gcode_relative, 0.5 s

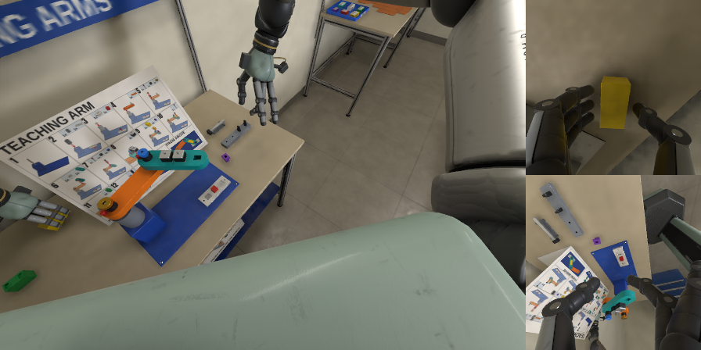R 578 -70 1114, -16 36 -92, -92 -40 0, 39, tips 0 -29 145, 23 102 129, 0 28 147, -23 102 129. L 477 662 856, 0 1 -100, 35 94 1, 56, tips 0 37 145, 23 -36 147, 0 -36 147, -23 -36 147. Base. Camera 121 -12 1483, 49 -11 -86, -22 -98 0

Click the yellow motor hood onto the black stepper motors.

T1 G91 G1 X0.0 Y-0.2 Z0.0 A0.0 B0.0 C0.0 S39.0
T2 G91 G1 X-1.8 Y-0.6 Z-4.2
T2 M100 (middle) 0.0 1.1 -0.2
T2 M100 (ring) 0.0 1.1 0.0
